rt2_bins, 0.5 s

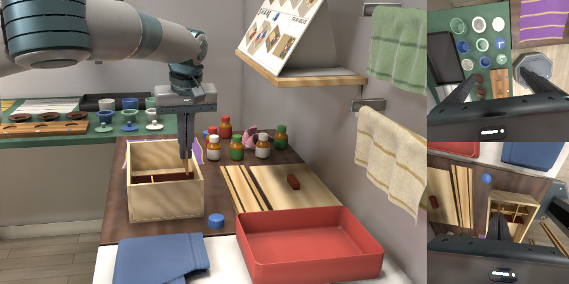R 590 -201 158, 1 24 -97, -100 1 -1, 3. L 371 481 272, 0 0 -100, 0 -100 0, 128. Base. Camera 476 -1122 532, 18 92 -35, 98 -19 0

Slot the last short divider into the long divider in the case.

0 119 131 123 128 128 128 255 128 128 128 128 128 128 0 128 128 128
